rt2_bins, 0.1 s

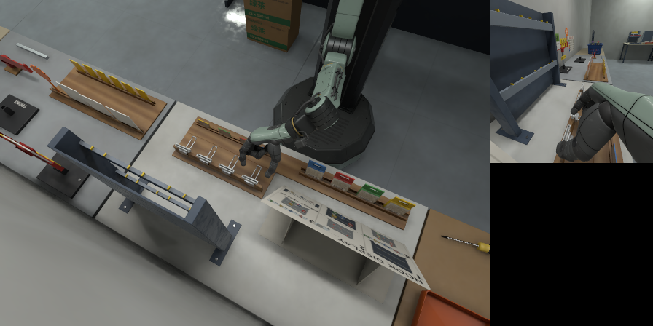R 689 -4 143, 60 2 -80, 6 -100 2, 43, tips 20 14 149, 20 98 150, 8 53 90, -13 49 79. Base. Camera 972 217 997, -30 -28 -91, -53 85 -8

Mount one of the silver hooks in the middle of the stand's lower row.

0 129 123 126 128 128 128 161 128 128 128 128 128 128 128 128 128 128 128 128 128 128 128
